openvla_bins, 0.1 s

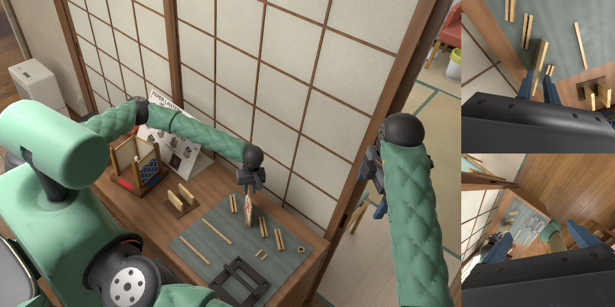R 349 104 916, -4 70 71, 9 71 -70, 110. L 81 158 1526, -1 70 71, -99 8 -8, 22. Camera 1392, 4 -70 -71

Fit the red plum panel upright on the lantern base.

128 128 128 128 128 128 255 127 128 128 128 128 128 51
